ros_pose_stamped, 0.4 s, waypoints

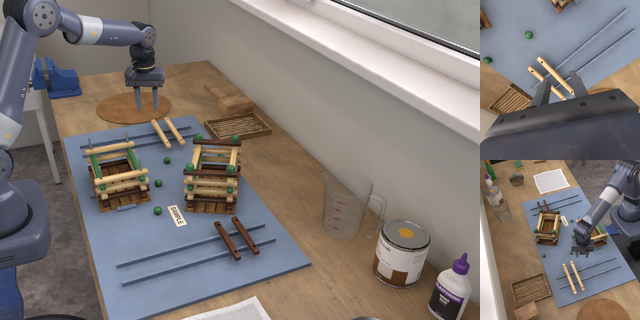R 523 250 162, 0 1 -100, -91 41 0, 40. Base. Camera 237 -1071 794, 36 77 -53, 91 -41 2
pose: {position: {x: 0.5228, y: 0.2497, z: 0.1623}, orientation: {x: -0.545, y: 0.838, z: 0.001, w: 0.003}}
gripper: {position: 0.0399}
base: {forward: 0.0000, left: 0.0000, turn_left: 0.000}

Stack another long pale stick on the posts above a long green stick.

pose: {position: {x: 0.5647, y: 0.2801, z: 0.1117}, orientation: {x: -0.690, y: 0.723, z: 0.001, w: 0.003}}
base: {forward: 0.0000, left: 0.0002, turn_left: 0.000}
